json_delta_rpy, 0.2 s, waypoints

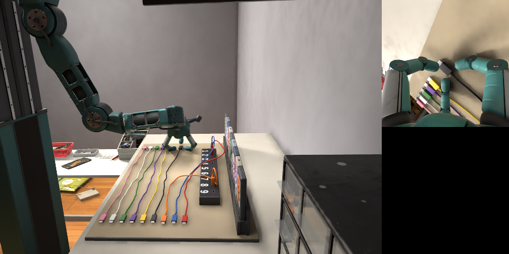R 431 265 17, -8 44 -89, 16 -88 -45, 37, tips 0 -22 136, 25 14 136, -25 15 136. Base. Camera 759 -858 436, -23 93 -27, 97 24 -3

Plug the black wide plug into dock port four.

{"arm": {"position": {"x": -1.5, "y": 1.0, "z": 5.9}, "rotation": {"roll": 0.0, "pitch": 0.0, "yaw": -4.5}, "grip": 0.26, "thumb": {"thumb_x": 0.0, "thumb_y": -0.1, "thumb_z": 0.0}, "index": {"index_x": 1.4, "index_y": 0.6, "index_z": 0.3}, "middle": {"middle_x": -1.5, "middle_y": 0.7, "middle_z": 1.2}}, "base": {"forward": -0.1, "left": 0.0, "turn_left": 0.0}}
